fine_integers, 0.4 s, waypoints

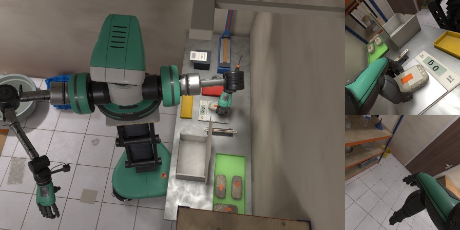R 453 -335 365, 0 0 -100, 100 0 0, 96, tips 15 -12 123, 21 106 124, 4 106 125, -13 107 122, -28 104 102. L -107 519 65, -1 -7 -100, -92 40 -2, 50, tips 16 -9 125, 21 -74 125, 4 -74 125, -13 -74 121, -27 -73 109. Base. Camera 805 138 1687, -48 5 -87, 10 99 0
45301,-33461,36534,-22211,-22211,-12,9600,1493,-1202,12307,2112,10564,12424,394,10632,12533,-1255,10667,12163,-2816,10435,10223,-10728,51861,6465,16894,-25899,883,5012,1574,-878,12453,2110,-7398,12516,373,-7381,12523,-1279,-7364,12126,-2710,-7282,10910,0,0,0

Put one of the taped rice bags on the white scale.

45367,-33462,36511,-22212,-22217,1,9600,1492,-1200,12307,2113,10562,12425,393,10631,12533,-1256,10666,12164,-2816,10434,10224,-10737,51867,4188,17067,-25778,759,5212,1575,-718,12447,2113,-7555,12518,369,-7533,12522,-1281,-7522,12132,-2710,-7434,10910,1,4,0
